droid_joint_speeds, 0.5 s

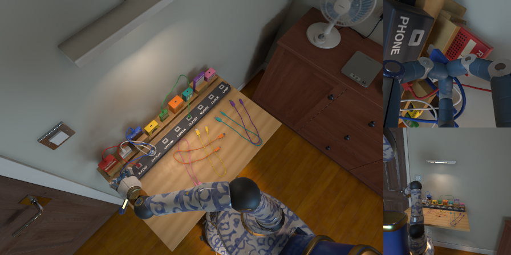R joints -21 24 25 98 -73 41 94, 604 297 97, 76 0 -65, 64 -4 76, 0, tips 0 -7 132, 8 2 134, -8 3 134. Torso joints 395. Base. Camera 271 229 1052, 26 -29 -92, -73 -68 0

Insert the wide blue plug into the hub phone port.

[0.01, 0.08, 0.05, -0.11, 0.18, 0.11, -0.19, 0.85, 0.000, 0.000, 0.000, -0.002, -0.002, -0.003, 0.002, -0.001, -0.003, 0.000, 0.000, 0.000, 0.000]
